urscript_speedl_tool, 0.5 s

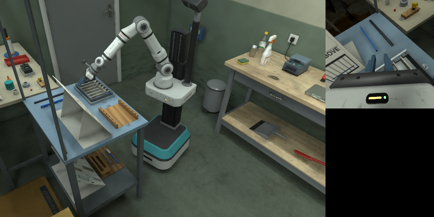R -521 968 1508, -70 68 -23, -21 11 97, 23. Base. Camera 1071, 4 60 80, 100 -7 0

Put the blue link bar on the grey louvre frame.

speedl(in_tool([0.082, -0.023, 0.082, 0.44, -0.12, -0.70]), a=5)
rq_move(202)
set_base([0.000, 0.000, 0.000])
